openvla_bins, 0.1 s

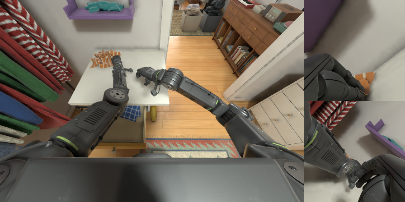R -54 -112 543, -35 21 91, -65 -75 -8, 40, tips 12 13 105, 17 65 105, 3 66 105, -11 66 102, -23 68 92. L -249 -304 776, -22 -21 95, 22 94 26, 0, tips 12 -35 106, 18 -42 105, 4 -41 107, -11 -38 103, -23 -40 92. Base. Head 0 57. Camera 1329, 0 -54 -84

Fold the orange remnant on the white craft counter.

129 128 128 128 128 128 127 128 128 128 128 128 128 128 128 128 128 128 128 128 128 128 127 129 127 126 127 130 0 128 128 128 128 128 128 128 128 128 128 128 128 128 128 128 128 128 128 128 128
